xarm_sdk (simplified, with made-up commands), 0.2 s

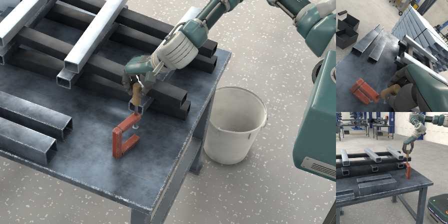R 547 -70 873, -1 0 -100, 99 -14 -1, 14, tips 16 35 123, 21 62 125, 3 65 125, -12 60 122, -27 61 110. Camera 158 906 1923, 20 -66 -73, -92 -37 9
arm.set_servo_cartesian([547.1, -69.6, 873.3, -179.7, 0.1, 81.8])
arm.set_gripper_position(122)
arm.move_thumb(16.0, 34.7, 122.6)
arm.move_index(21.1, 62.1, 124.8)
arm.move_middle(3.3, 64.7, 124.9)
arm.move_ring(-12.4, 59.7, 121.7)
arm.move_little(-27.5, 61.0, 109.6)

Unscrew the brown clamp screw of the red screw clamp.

arm.set_servo_cartesian([547.5, -70.0, 873.8, -180.2, -0.2, 107.8])
arm.set_gripper_position(0)
arm.move_thumb(18.1, 62.2, 110.7)
arm.move_index(19.7, 44.1, 117.7)
arm.move_middle(4.3, 51.6, 119.7)
arm.move_ring(-12.4, 57.7, 121.7)
arm.move_little(-27.5, 60.0, 109.6)
